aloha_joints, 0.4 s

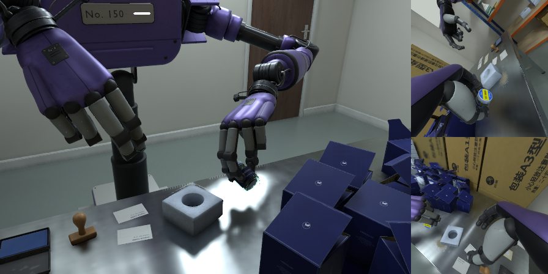R joints 75 41 -57 111 70 -78 59, 744 -137 1039, -18 35 -92, 97 21 -10, 99, tips 27 17 218, 42 141 219, 11 143 219, -17 70 116, -38 68 104. L joints 58 58 -68 120 56 -37 -5, 724 204 848, 40 -11 -91, -38 88 -28, 49, tips 27 -42 217, 42 -117 219, 11 -117 220, -17 -75 98, -39 -73 89. Torso joints 416. Camera 1380 -228 1305, -83 39 -41, 43 90 0
[1.017, 1.010, -1.182, 2.101, 0.973, -0.638, -0.092, 0.29, 0.027, -0.042, 0.217, 0.042, -0.117, 0.219, 0.011, -0.117, 0.220, -0.017, -0.075, 0.098, -0.039, -0.073, 0.089, 1.314, 0.724, -0.995, 1.933, 1.224, -1.369, 1.021, 0.59, 0.027, 0.017, 0.218, 0.042, 0.141, 0.219, 0.011, 0.143, 0.219, -0.017, 0.070, 0.116, -0.038, 0.068, 0.104, 0.416]

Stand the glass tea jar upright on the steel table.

[0.926, 1.019, -1.092, 2.105, 0.927, -0.622, 0.183, 0.20, 0.028, -0.067, 0.211, 0.040, -0.105, 0.216, 0.010, -0.104, 0.214, -0.018, -0.076, 0.098, -0.038, -0.073, 0.089, 1.199, 0.706, -0.943, 1.851, 1.365, -1.171, 0.907, 0.53, 0.027, 0.024, 0.218, 0.042, 0.139, 0.219, 0.011, 0.139, 0.219, -0.017, 0.071, 0.116, -0.037, 0.068, 0.104, 0.415]
